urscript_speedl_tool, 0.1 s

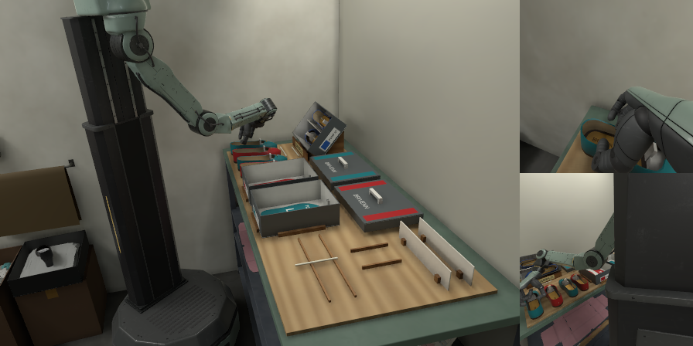R -146 695 1916, -46 89 -6, -16 -2 99, 26, tips 22 25 129, 22 87 131, 8 52 88, -13 48 78. Base. Camera 767, -3 41 91, 100 7 0

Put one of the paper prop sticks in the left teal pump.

speedl(in_tool([-0.002, -0.010, -0.012, -0.04, -0.01, 0.08]), a=5)
rq_move(203)
set_thumb([0.001, 0.024, 0.000])
set_index([0.000, -0.021, 0.001])
set_middle([0.000, 0.000, 0.000])
set_ring([0.000, 0.001, 0.017])
set_base([0.000, 0.000, 0.00])
